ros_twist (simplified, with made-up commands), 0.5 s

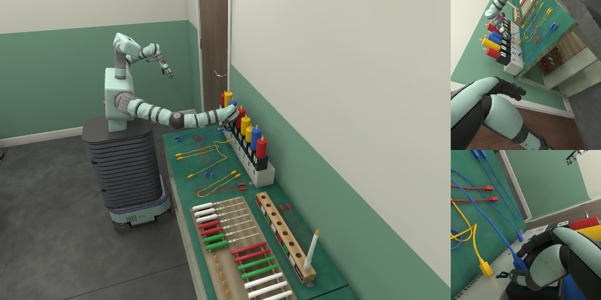R 632 -358 134, 28 4 -96, -17 99 0, 19, tips 14 24 104, 20 57 106, 5 56 105. L 378 331 239, 18 8 -98, -43 90 0, 81, tips 13 10 103, 18 -89 104, 3 -90 105. Base. Camera 164 -1746 1076, 25 76 -60, 95 -31 0

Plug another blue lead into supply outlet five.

right_twist: {linear: {x: -0.032, y: -0.003, z: 0.049}, angular: {x: 0.01, y: 0.00, z: -0.07}}
right_gripper: {position: 0.021}
right_thumb: {thumb_x: -0.001, thumb_y: -0.002, thumb_z: 0.000}
right_index: {index_x: 0.000, index_y: 0.000, index_z: 0.000}
right_middle: {middle_x: 0.000, middle_y: 0.000, middle_z: 0.000}
left_twist: {linear: {x: 0.000, y: 0.000, z: 0.000}, angular: {x: 0.00, y: 0.00, z: 0.00}}
left_gripper: {position: 0.081}
left_thumb: {thumb_x: 0.000, thumb_y: 0.000, thumb_z: 0.000}
left_index: {index_x: 0.000, index_y: 0.000, index_z: 0.000}
left_middle: {middle_x: 0.000, middle_y: 0.000, middle_z: 0.000}
cmd_vel: {linear: {x: 0.000, y: 0.000}, angular: {z: 0.000}}
